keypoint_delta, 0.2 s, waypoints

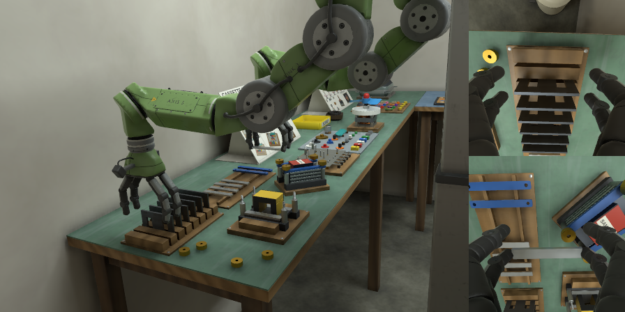R 86 335 1241, 0 100 0, 87 0 -50, 90, tips 18 -53 146, 18 53 146, -18 54 147, -18 -55 147. L -224 381 893, 1 100 0, -87 1 50, 105, tips 18 61 147, 18 -61 147, -18 -61 146, -18 61 147. Base. Camera 464, -2 28 96, 100 7 0

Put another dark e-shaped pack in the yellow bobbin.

R500500500496500502504500498t500500500i500500500m500494501r500506500 L500512500504500499495501502t500497500i500502500m500503500r500497500 B500500500
